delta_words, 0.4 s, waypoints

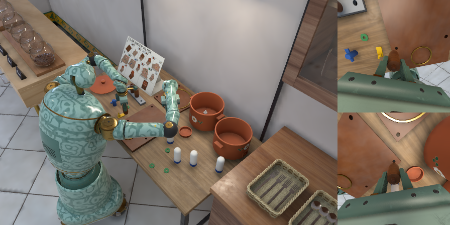R -6 1295 1265, 0 100 0, 99 0 17, 32. L -299 1292 1300, 0 100 0, 22 0 -97, 32. Base. Camera 1429, -1 72 70, 100 1 0

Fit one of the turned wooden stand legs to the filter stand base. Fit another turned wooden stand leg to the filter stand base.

R away 1 tipaway 0 close 12 L right 7 down 2 near 11 cw 3 close 11 B500500500
